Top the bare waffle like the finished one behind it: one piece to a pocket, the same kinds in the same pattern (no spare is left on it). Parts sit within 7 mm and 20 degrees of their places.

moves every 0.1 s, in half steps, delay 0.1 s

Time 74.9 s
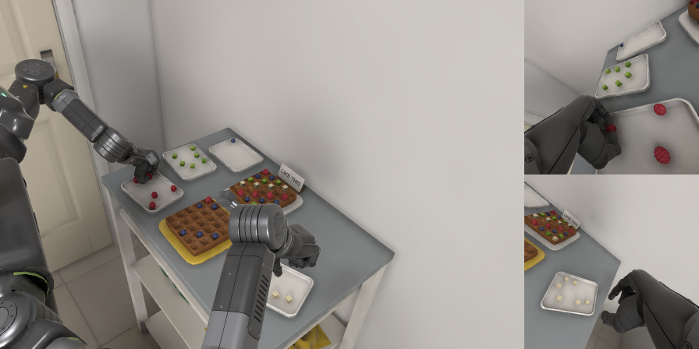C539 R522663379500600500574500567012t515527625i515566626m506544574r490540566l478539560e487638288 L427705489501600504466504406004t518468606i518440608m506456569r490459562l478461556e354638507

L508464492
L519446481e522468497
L542438462e564454491
L561444443e593452487
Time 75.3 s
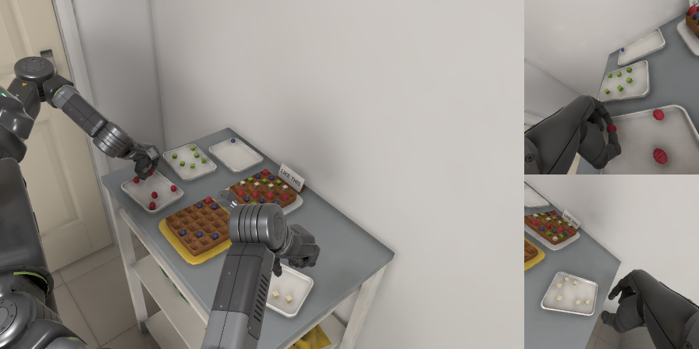C539 R521663379500600500574500567012t515527625i515566626m506544574r490540566l478539560e487638289 L429698488501600504466504406004t518468606i518440608m506456569r490459562l478461556e356635506

L574462430e619458476
L576484428e621472470
L578494428e618478462
L576498430
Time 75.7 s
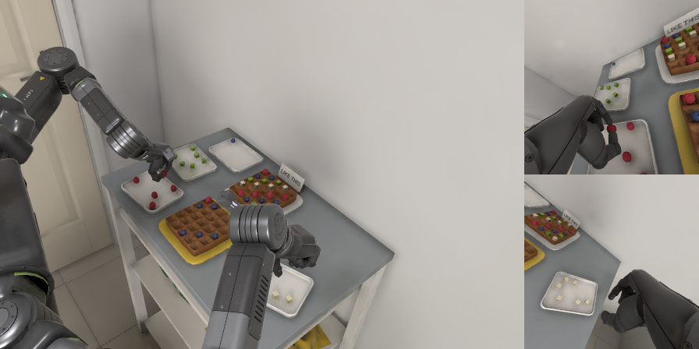C539 R522663379500600500574500567012t515527625i515566626m506544574r490540566l478539560e487638289 L443691474501600504466504406004t518468606i518440608m506456569r490459562l478461556e378626502

L574498430
L574498430
L574498430
L576498430e585498435
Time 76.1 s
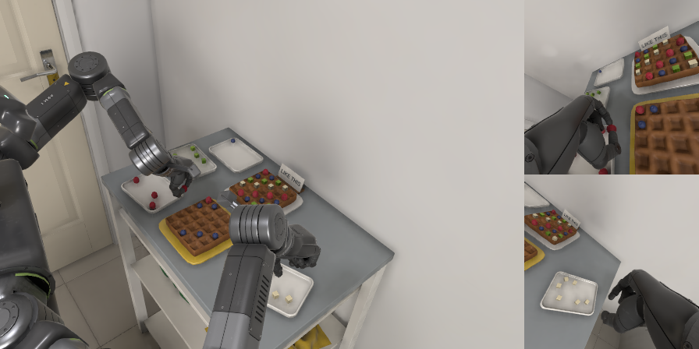C539 R522663379500600500574500567012t515527625i515566626m506544574r490540566l478539560e487638289 L460690460501600504466504406004t518468606i518440608m506456569r490459562l478461556e400625492

L574500430e578500432
L574502430e572504428
L572510432
L569516436
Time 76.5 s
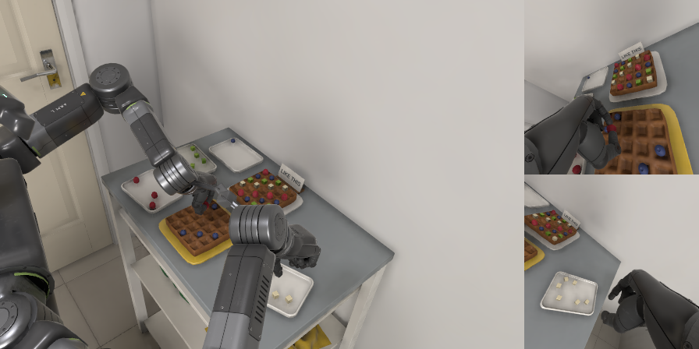C539 R522663379500600500574500567012t515527625i515566626m506544574r490540566l478539560e487638288 L474691446501600504466504406004t518468606i518440608m506456569r490459562l478461556e418625477

L550516453
L529512472
L510504491
hold
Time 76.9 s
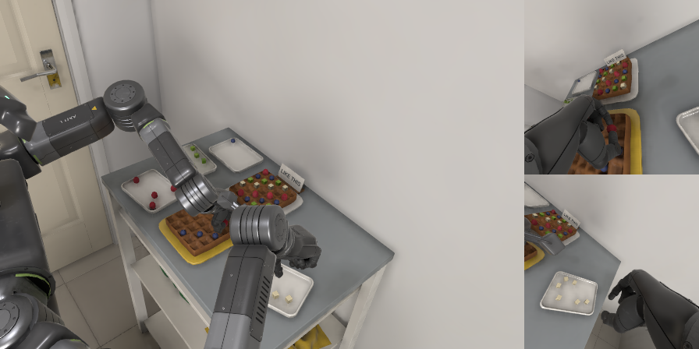C539 R522663378499600500574500567012t515527625i515566626m506544574r490540566l478539560e487638289 L488694434501600504466504406004t518468606i518440608m506456569r490459562l478461556e427629466

hold
hold
hold
hold
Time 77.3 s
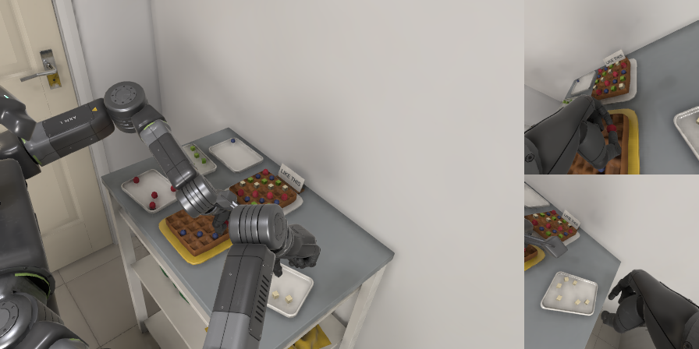C539 R522663379500600500574500567012t515527625i515566626m506544574r490540566l478539560e487638289 L488695434501600504466504406004t518468606i518440608m506456569r490459562l478461556e427630466

hold
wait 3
L496498502
hold
hold
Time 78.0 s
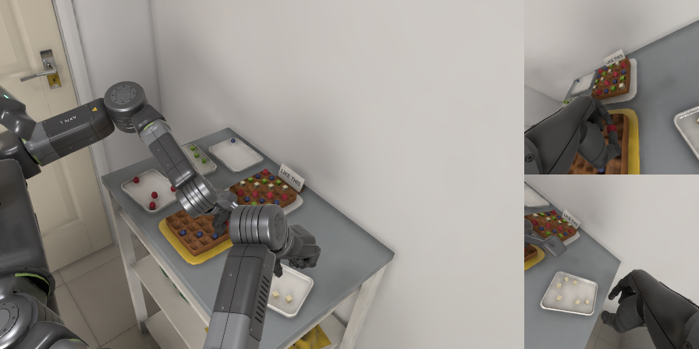C539 R522663379499600500574500567012t515527625i515566626m506544574r490540566l478539560e487638289 L488695434501600504466504406004t518468606i518440608m506456569r490459562l478461556e427630466

hold
L496508498
L496518498
L496522498
L496516500
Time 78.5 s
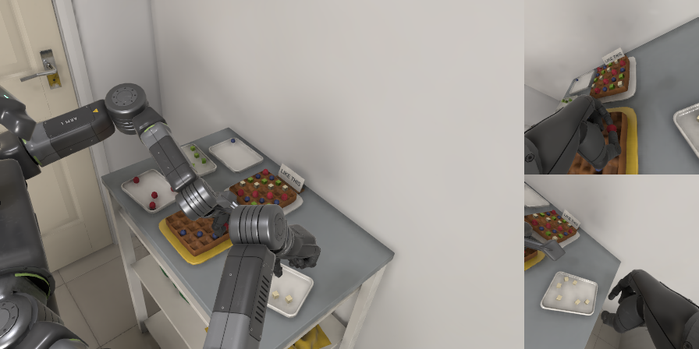C539 R522663379499600500574500567012t515527625i515566626m506544574r490540566l478539560e487638289 L488697434501600504466504406004t518468606i518440608m506456569r490459562l478461556e427631466

L496508500
hold
hold
L498500500
Li500501500
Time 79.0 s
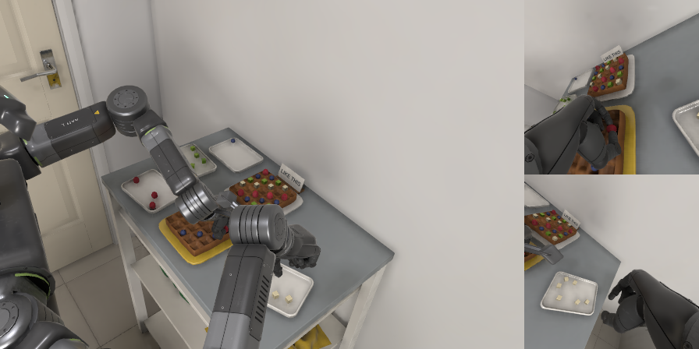C539 R522663379499600500574500567012t515527625i515566626m506544574r490540566l478539560e487638289 L488699434501600504466504406004t518468606i518440608m506456569r490459562l478461556e428632466

L498500500t500501500i500499500
Lt500502500i500498500
L498494502t500503501i500498500
L496488502t500503500i500497500
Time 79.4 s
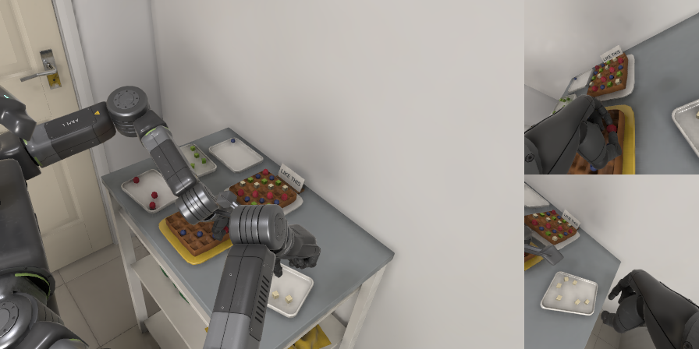C539 R522663379499600500574500567012t515527625i515566626m506544574r490540566l478539560e487638289 L488700434501600504466504406007t518469606i518439608m506456569r490459562l478461556e428633466

L496480502i499496500m500500502r500500501l500500501
L492478504m500500503r500500502l500500502
L477482521502500500500m500500504r500501503e485482517
L458490542r500500502l500500502e470480538
